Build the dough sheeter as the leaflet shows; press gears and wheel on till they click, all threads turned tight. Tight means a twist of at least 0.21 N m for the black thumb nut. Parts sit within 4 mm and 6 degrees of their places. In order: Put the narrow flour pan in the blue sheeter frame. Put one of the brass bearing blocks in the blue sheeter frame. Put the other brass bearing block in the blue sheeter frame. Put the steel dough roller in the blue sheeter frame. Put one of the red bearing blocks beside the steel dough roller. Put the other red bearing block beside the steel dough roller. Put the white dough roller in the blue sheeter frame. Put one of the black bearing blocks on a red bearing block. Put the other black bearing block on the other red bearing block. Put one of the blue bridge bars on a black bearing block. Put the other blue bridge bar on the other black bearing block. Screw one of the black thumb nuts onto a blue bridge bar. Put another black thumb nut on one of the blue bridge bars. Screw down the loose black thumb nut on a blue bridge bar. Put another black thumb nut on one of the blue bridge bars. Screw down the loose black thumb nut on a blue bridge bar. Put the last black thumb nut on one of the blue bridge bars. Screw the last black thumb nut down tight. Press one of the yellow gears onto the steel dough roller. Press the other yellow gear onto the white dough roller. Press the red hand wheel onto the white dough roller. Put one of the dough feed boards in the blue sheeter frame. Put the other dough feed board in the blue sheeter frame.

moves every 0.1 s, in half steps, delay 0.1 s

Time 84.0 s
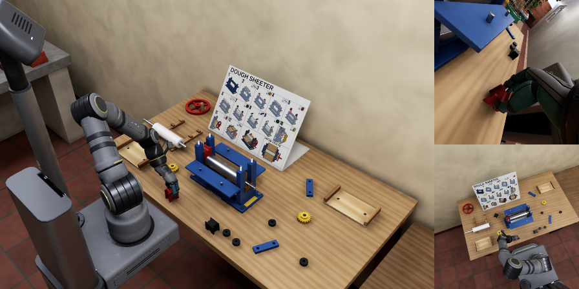C539 R448790544500600500559500419027t513517605i518557605m503556606e399684524

Rt501516497i499489498m500499499
Rt501521495i499486497m500497498
R501484498t502519495
R503460500m500495498
R509428502500498500500
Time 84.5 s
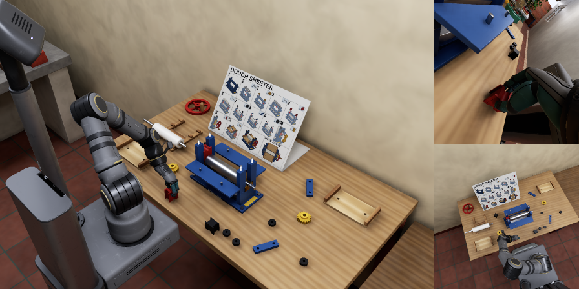C539 R448788544500600500559500419024t512519604i518555606m503557605e400682522

R520396503500496500500i499486495
R542380507500494500500
R568374514500492500500
R594384521500492500500
R615394527498490499500
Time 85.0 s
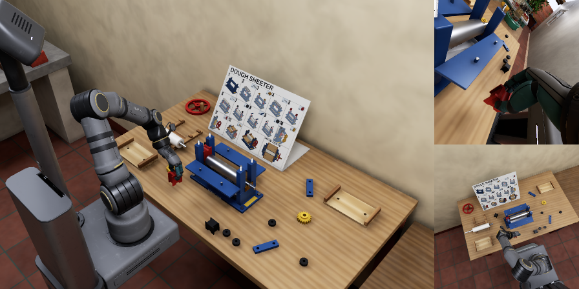C539 R457765546499600501562501422024t512519604i517555606m503556605e407671511

R630408531498490499500
R637416529498488499500
R641424519500488500500
R644428506500488500500
R645434487501488498500
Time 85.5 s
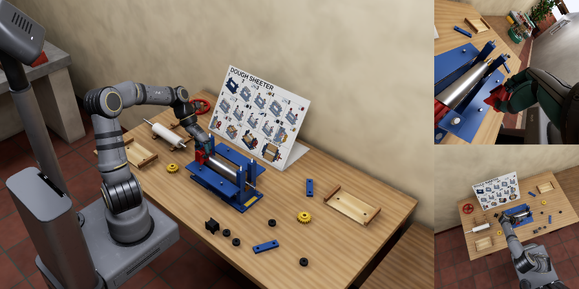C539 R485747551499600500568501427024t512519604i517555606m503556605e416671515

R646442470501490498500
R638452454501492498500
R624466443
R600484445
R570504455
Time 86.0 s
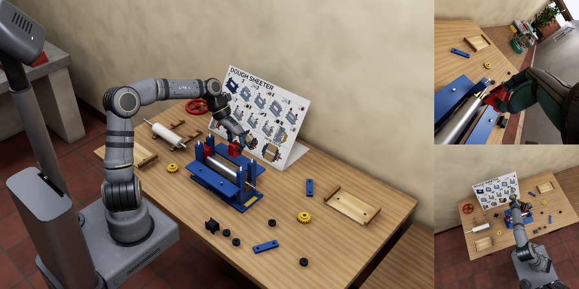C539 R512738543499600500572501430024t512519604i517555606m503556605e428673518

R543522470
R521536483
R508536493
R503526500
hold
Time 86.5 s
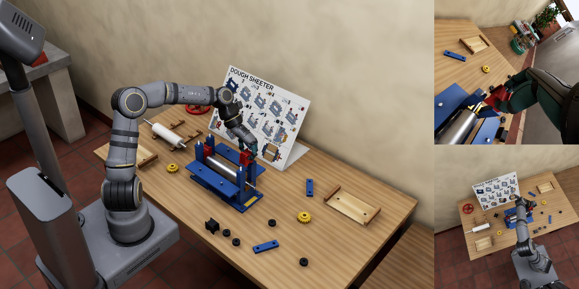C539 R518744539500600500572500430024t512519604i517555606m503556605e431675520

hold
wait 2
R500502497501500498500
R500506497502502494500m501496499
R500510497503504492500
R498512499
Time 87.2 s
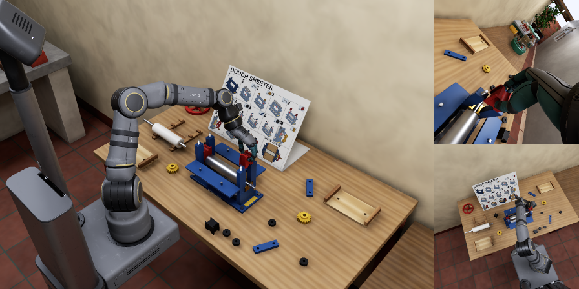C539 R518745539501600501571500430024t512519604i517555606m503556605e430675520

R500514500501502496500
R501514498
R501512498
R501508498
hold
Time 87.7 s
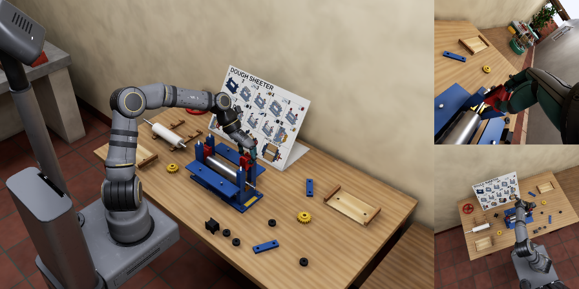C539 R518748539504600501571498429024t512519604i517555606m504556605e430675521

hold
hold
R500520500
R500540500
R501560498
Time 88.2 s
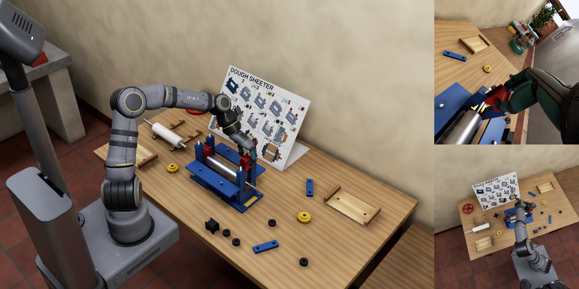C539 R518751539504600501570498429024t512519604i517555606m504556605e430676522

R503568500
R503568500
R501566498
R500554500
R500540500
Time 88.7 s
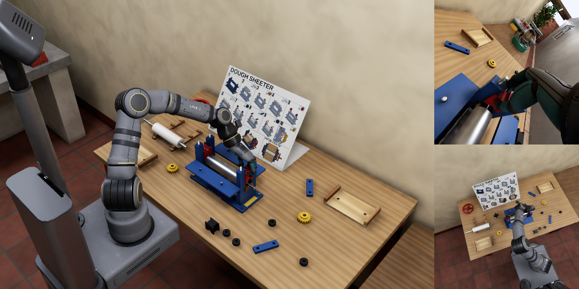C539 R518765539504600501570498429024t512519604i517555606m504556605e432682528

R500522500
R501510498
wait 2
Rt501509498i500493498m500498499
Rt500501500i500500501m500501500
Rt500499500i500501500
R500500500t500499500i500502500m500502500
Rt500498500i500502499m500502500
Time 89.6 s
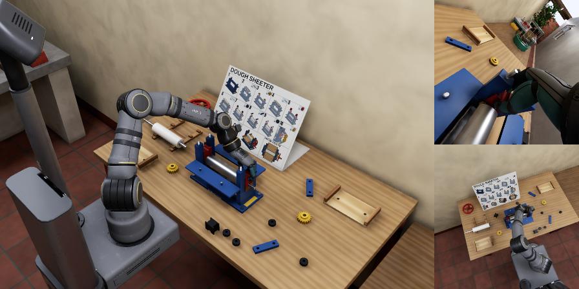C539 R518768539504600501570498429028t512517604i517557606m504558605e432683529

Rt500498500i500503500m500503500
Rt500494500i500509499m500507500
Rt501496500i500508500m500506500
Rt501498500i500505500
hold
R501482498
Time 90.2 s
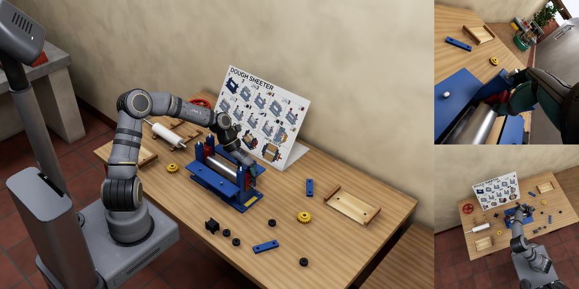C539 R518767539504600501570498429040t513513605i517565606m504565605e432683529

R501452498
R503414500
R501386498
R501380498
R501396498
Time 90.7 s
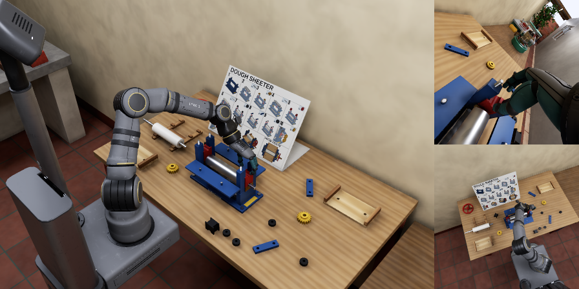C539 R518753539504600502571498429040t513513604i517565606m504565605e430676522

R500428500
R501460498
hold
hold
R502500501
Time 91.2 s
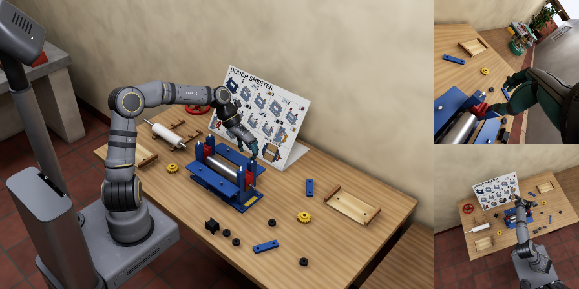C539 R518741539504600502571498429040t513513604i517565606m504565605e429673519

hold
B501501500
B506506500
B516515500
B528526500
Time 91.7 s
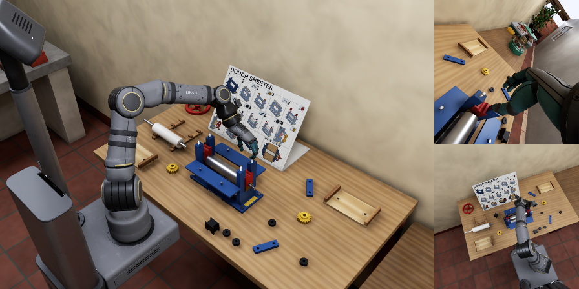C539 R518741542504600502570498429040t513513604i517565606m504565605e429674522

B538534500
B543540500
B545541500
B542539500
R501500498 B536533500
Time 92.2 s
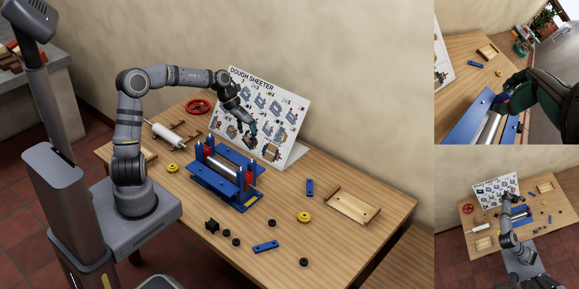C539 R518742571504600501571498429040t513513604i517565606m504565605e430674550

B526525500
B514514500
hold
hold
hold
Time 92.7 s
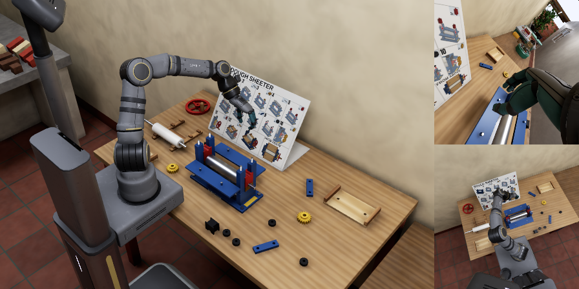C539 R519742580504600502570498429040t513513604i517565606m504565605e430674560

hold
hold
hold
R497502500
R480510513500496500500t500495500i500505500m500506500
R457520527500490500500t500493500i500507500m500508500
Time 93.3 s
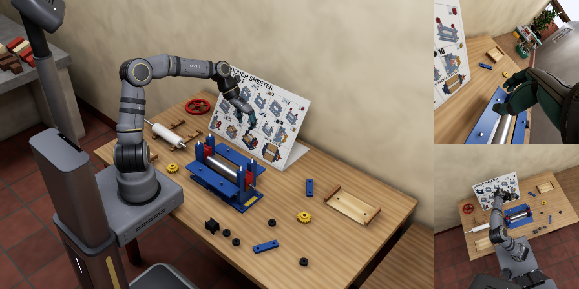C539 R518742580504600501571498429040t513513605i517565606m504565605e430674560

R428532548499476502500
R404544563499462502500
R389550574497446500500m500501500
R382556576497434500500
R378556578497426500500
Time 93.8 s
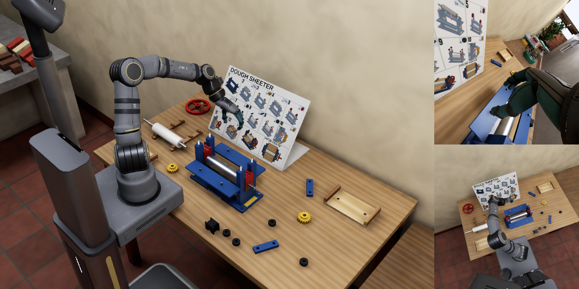C539 R501750592504600501585497448053t513506605i517572606m504573605e420671556

R376556577498420503500
R375554576498416503500
R375552576498414503500
R375552576498412503500
R375552576498414503500
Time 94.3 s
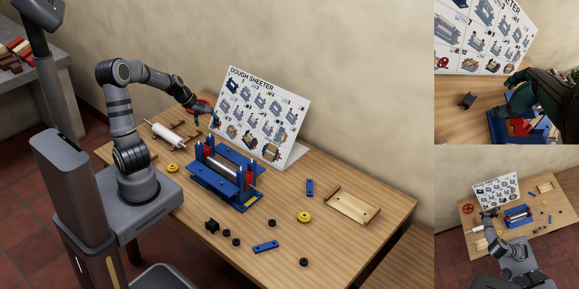C539 R475761608502600501600498504054t513506604i517572606m504573605e413669550

R375552576498418503500
R376552574500424503500
R383548572500432503500
R391546568500444503500
R409538557500458503500
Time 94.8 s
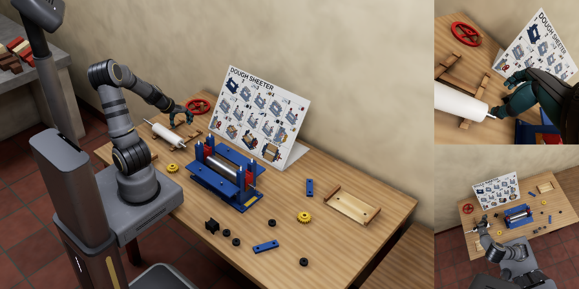C539 R449772623501600500582499557054t513506604i517572606m504573605e406672554

R430532545500470503500
R457528527
R478524516502492501500
R494520505
R500510503500498500500
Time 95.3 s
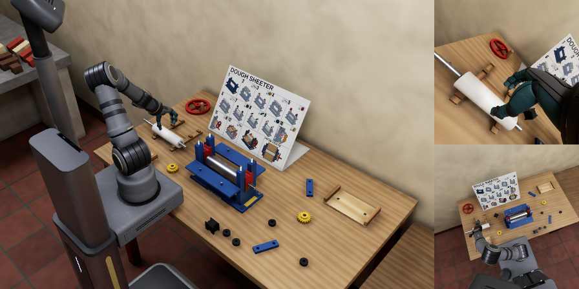C539 R436779631500600500571500570054t513506604i517572606m504573605e402677558

R502504501
hold
hold
hold
R504522498
R505544496
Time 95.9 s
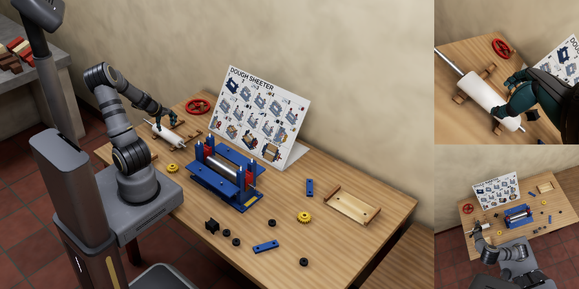C539 R436780631500600500571500571054t513506604i517572606m504573605e401677559

R505560496
R504558498t500503500i500499499m500497500
R502540501t500505500i500497499m500495500
Rt500505500i500496500
Rt500505500i500495500m500495500
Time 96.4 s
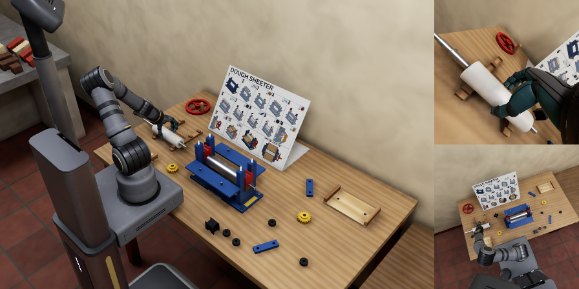C539 R437790631500600500571500571048t513509605i517570605m504570605e396685564

R501500498t499500500i500495500m500495500
Rt500499500i500495500m500495500
R502500501i500495500m500495500
Ri500495500m499500500
Rt500505500i500498500m500499500
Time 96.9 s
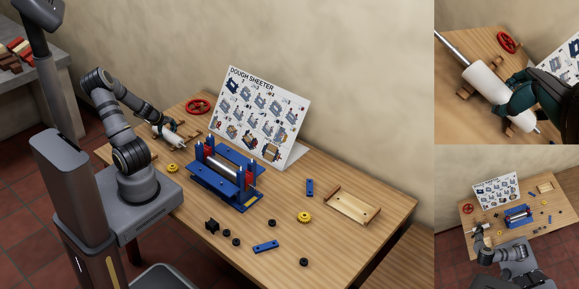C539 R437791631500600500571500571042t513509605i517564605m504564605e396685564

Rt501515498i500493499m500496499
Rt502524496i500487497m500493498
Rt502525495i500485496m500492498
Rt502526494i500483495m500490497
R501490498i500483496
R501474498
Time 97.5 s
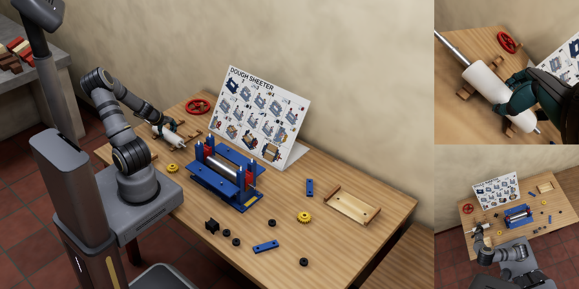C539 R437791631500600500571500571038t513512604i518562605m503563605e396685564

R501458498i499484496
R503446500
R512444504500506500500
R523454515500512500500
R545458530500524500500
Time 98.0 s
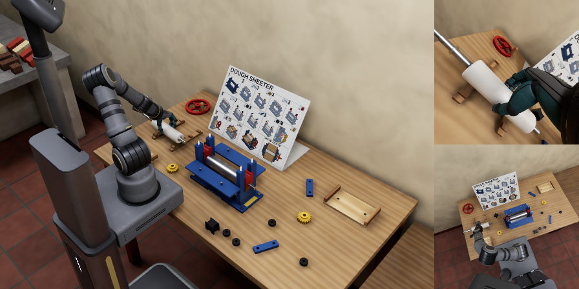C539 R438782632500600500572500569038t513512605i517562605m503562605e401679560

R566458542500536500500
R582448547500548500500
R589438548502560501500
R589430538502566501500
R585424527502570501500
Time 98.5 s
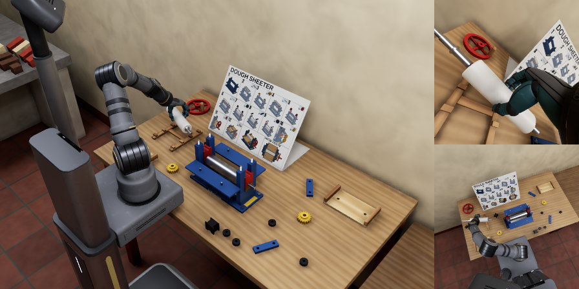C539 R453772641500600500592500540038t513512605i517562605m503562605e410681566

R576422505500572500500
R567422485500572500500
R555426464500572500500
R547432448500572500500
R540440437500572500500
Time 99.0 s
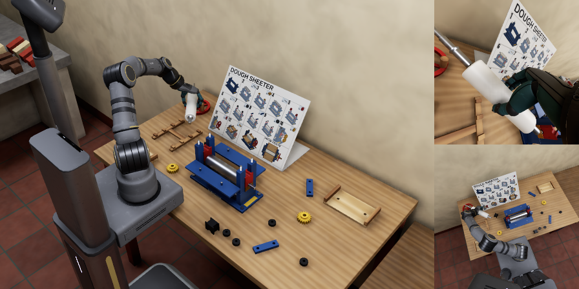C539 R467757638499600501599501489038t513512605i517562605m503562605e414682569

R535446431498572499500
R531454426498572499500
R528460421498572499500
R526466419500572500500
R526470417500572500500
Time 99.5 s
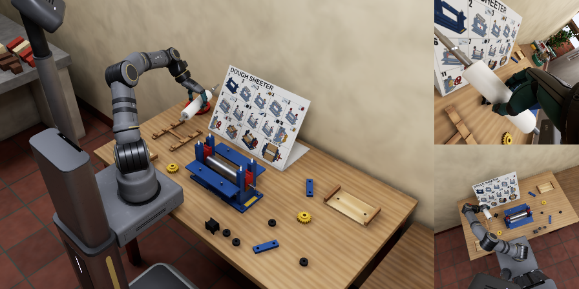C539 R473748623500600501581500441038t513512605i517562605m503562605e417681568

R526474417499572502500
R527476415499572502500
R527478415499572502500
R527478415500572500500
R528480413500572500500
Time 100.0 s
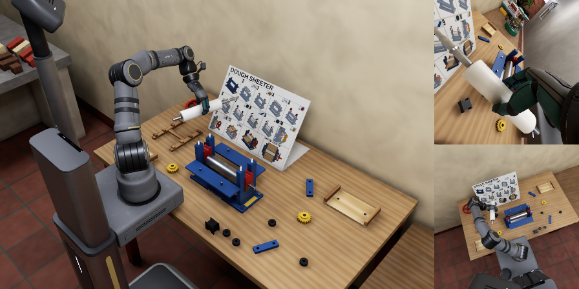C539 R478744606500600501540501408038t513512605i517562605m503562605e421679567

R527484412499572502500
R531486410499572502500
R532488409499572502500
R534488405500572500500
R538490401500570500500
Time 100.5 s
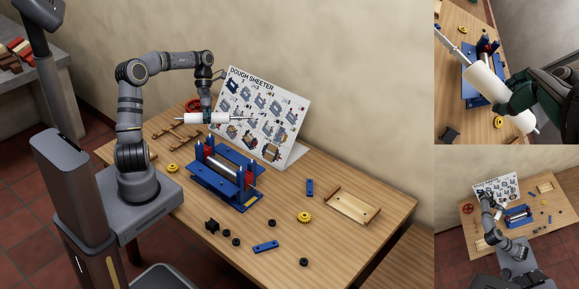C539 R485742588500600500489500401038t513512605i517562605m503562605e427677565

R542492396500570500500
R545496391499570502500
R547500392499566502500t500526494m501491498
R546504400500558500500
R541508413500546500500
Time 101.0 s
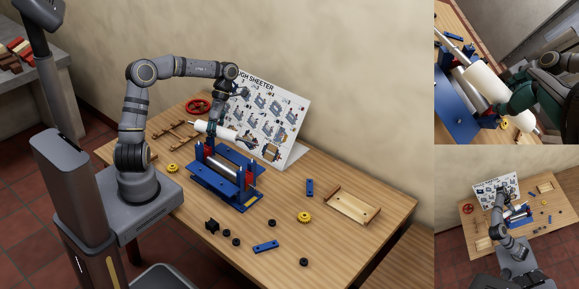C539 R494742566499600500443500418038t512512605i517562605m504563605e436676562

R535514431498534499500
R525518454498522499500
R514524475
R506522489500504500500
R502516497t503526494
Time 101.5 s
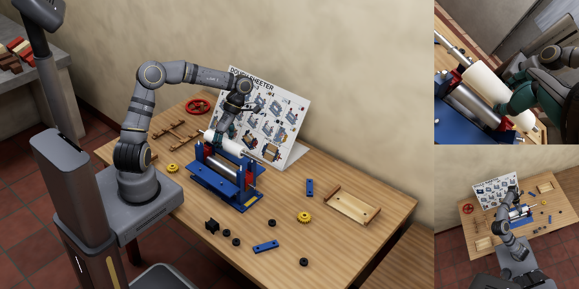C539 R499747557500600500430500428038t511512605i518562605m504563605e441678563

hold
hold
R500496500
hold
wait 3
R498496499
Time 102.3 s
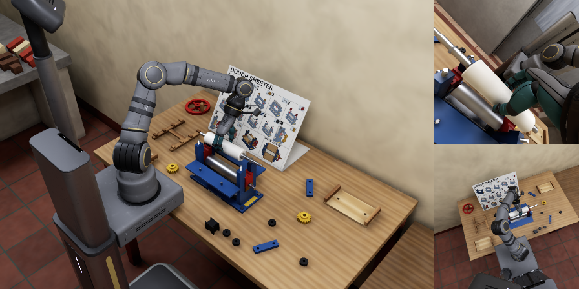C539 R499748557500600500430500428038t512512605i518562605m504563605e442679563

hold
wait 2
R501516496503502502500
R502540494505504506500
R502562494505504506500
R502568497t504526494
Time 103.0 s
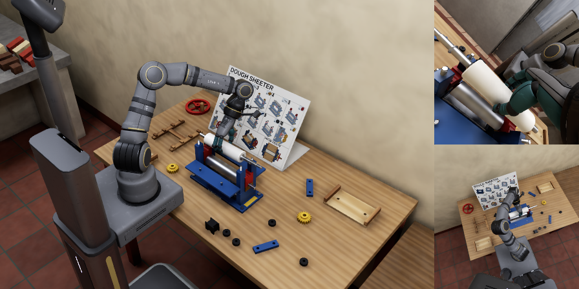C539 R499752556498600502429500429038t512512605i518562605m504563605e444681565

R500558500
R498546499
R500530497
R500520497
R500510500
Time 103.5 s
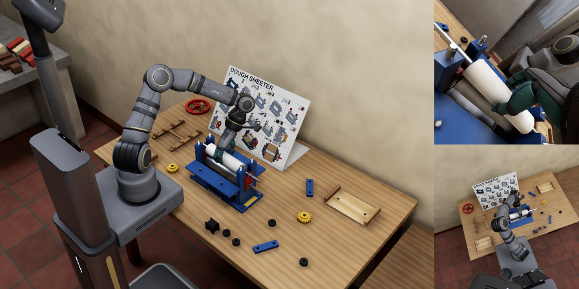C539 R499763556497600502429499430038t514512605i518562605m504562605e446685567

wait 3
R500500500t501514498i500492499m500495499
Rt499500500i500499500m500499500
Rt500499500i500501500m500501500
Rt500499500i500502500m500502500
Rt500499500i500502500m500503500
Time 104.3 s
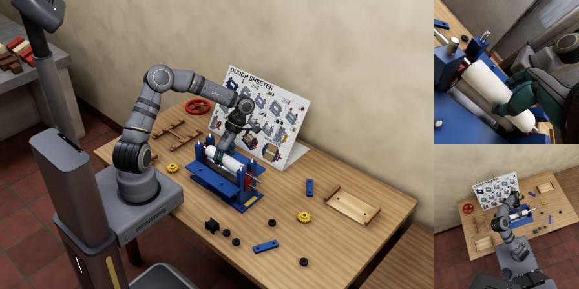C539 R498764556497600503429500430042t513509605i518564605m504564606e446685568

Rt500498500i500503500m500503500
R501498498t500493500i500508500m500508500
Rt500495500
Rt500498500
hold
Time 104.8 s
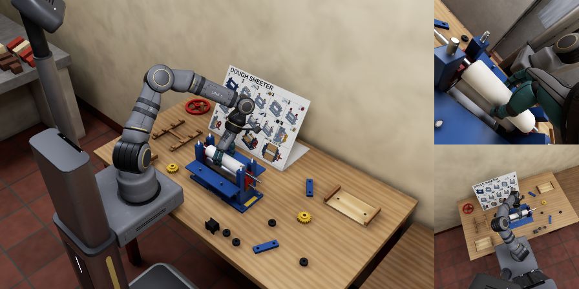C539 R499764556497600503429500430055t513504605i518572605m504572606e446685567

Ri500501500
R500502500t500501500
R500486500
R500460500
R502438501t500504500i500495500m500495500
R502434501
R504448518500494500500i500495500m500495500
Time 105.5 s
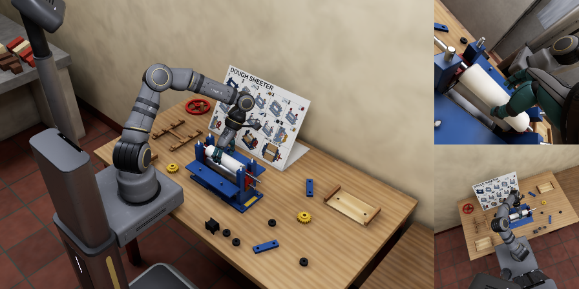C539 R498758556497600503429500430051t513507605i518570605m504570606e444682565

R509464547501484498500t500504500i500497500m500496500
R513478585501464498500t500504500
R516486621500444497500t500500499m500499500
R510494646498426496500t500506499i500495499m500497499
R498504662498414496500t500501500i500499500m500500499
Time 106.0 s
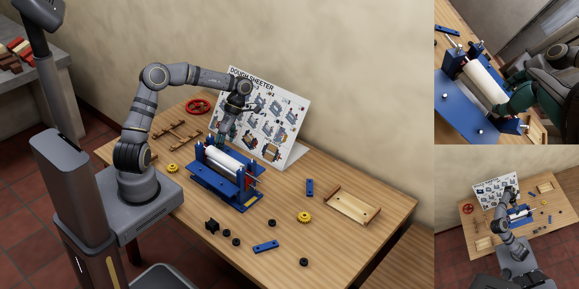C539 R501751571498600502446501416042t513511604i518566605m504566606e442685569

R478520661498412496500t500502500
R457540653500418497500
R437566633500438497500
R424590610501462498500
R424608580
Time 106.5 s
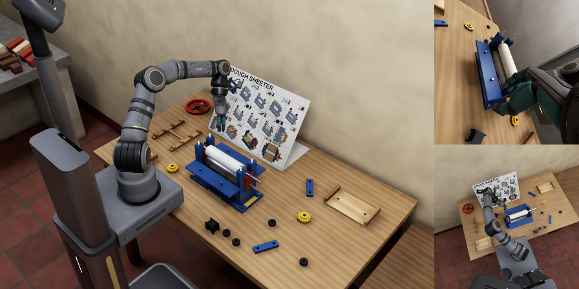C539 R493759602500600500499499400040t513513604i518565605m504566605e435694578

R434618553
R453612529
R473594515
R489564504
R499536502
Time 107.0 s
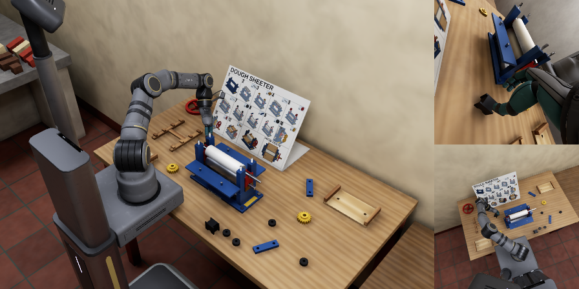C539 R482781612500600500503500400040t513513604i518565605m504566605e432704583

hold
hold
hold
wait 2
R502514497
R502530497
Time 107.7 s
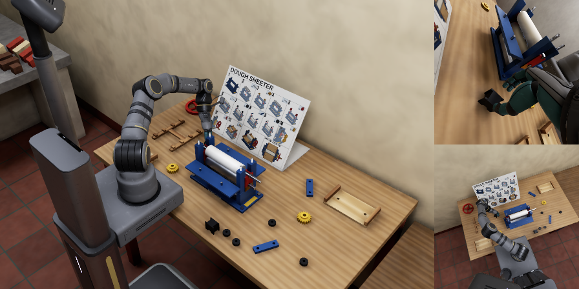C539 R482784612500600500503500400040t513513604i518565605m504566605e432705583

R502542497
R501540498t500502500i500497500m500498500
R501528498t500505500i500495500m500496500
R503514500i500495500
Rt500504500i500495500m500496500
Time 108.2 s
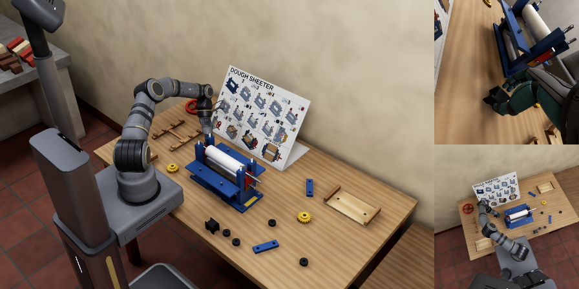C539 R482792612500600500503500400034t513516604i518562605m504563605e433709584

Rt500504500i500495500m500496500
Ri500495500m499496500
Rt500504500i500497500m499496500
Rt500499500i500500499m500496501
Ri500501500m500496501
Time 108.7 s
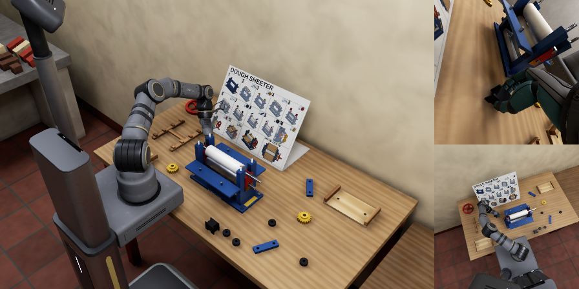C539 R482792612500600500503500400027t513519605i518558606m503558605e434710584

Rt500505499i500496499m501500500
R501498498t501513498i499491499m500499499
Rt501519496i499488497m500497498
hold
R501486498t502517495i500487496m500494497
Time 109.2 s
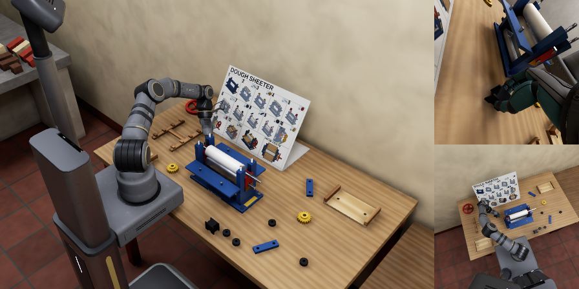C539 R482792612500600500503500400024t513520604i518557606m503557605e433709584

R501460498
R499426492500498500500m500494498
R492394481500494500500
R483370467500482500500
R474358452500466500500e434386442
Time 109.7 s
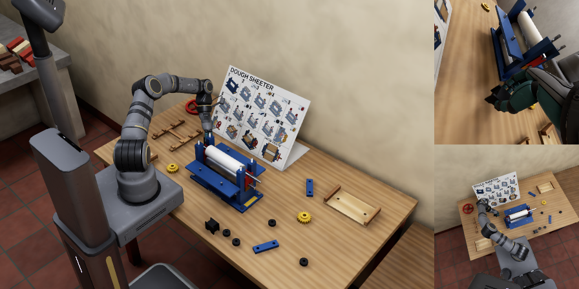C539 R482779610500600500505500400024t513520604i518556605m503557605e430698581

R471354443500450500500
R472354434498438499500
R481360423497432500500
R493372410497430500500
R508400398497436500500
